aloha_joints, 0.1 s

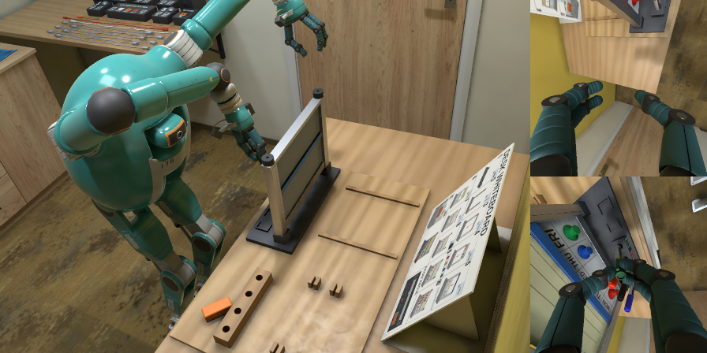R joints 140 47 -97 113 97 -70 -66, 458 -8 183, 34 2 -94, -88 36 -31, 5, tips 0 -12 145, 12 9 146, -12 11 147. L joints 135 93 -79 112 -79 91 -130, 485 295 338, 46 1 -89, -89 0 -46, 45, tips 0 32 146, 12 -30 146, -12 -31 147. Torso joints 431. Base. Camera 1060 -836 980, -44 62 -65, 87 48 -14
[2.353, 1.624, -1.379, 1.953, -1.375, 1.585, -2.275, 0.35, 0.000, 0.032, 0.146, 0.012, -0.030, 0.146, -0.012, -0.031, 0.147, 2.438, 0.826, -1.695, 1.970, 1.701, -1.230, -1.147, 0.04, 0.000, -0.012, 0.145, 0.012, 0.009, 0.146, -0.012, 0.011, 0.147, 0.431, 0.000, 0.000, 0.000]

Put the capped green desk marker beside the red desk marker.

[2.353, 1.624, -1.379, 1.953, -1.376, 1.585, -2.276, 0.35, 0.000, 0.031, 0.146, 0.012, -0.030, 0.146, -0.012, -0.030, 0.147, 2.421, 0.844, -1.692, 1.981, 1.693, -1.207, -1.155, 0.00, 0.000, -0.002, 0.141, 0.012, 0.003, 0.144, -0.012, 0.002, 0.143, 0.431, 0.000, 0.000, 0.000]
